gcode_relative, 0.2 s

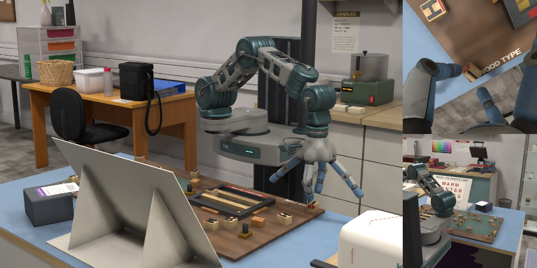R 350 455 71, 0 0 -100, -98 -20 0, 41, tips 0 -30 157, 124 0 138, 0 30 157, -123 0 138. Base. Camera 1594 1189 585, -71 -66 -24, -68 73 -1

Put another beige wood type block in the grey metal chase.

G91 G1 X-3.1 Y-1.5 Z-15.4 A-0.1 B0.0 C0.8 S41.6
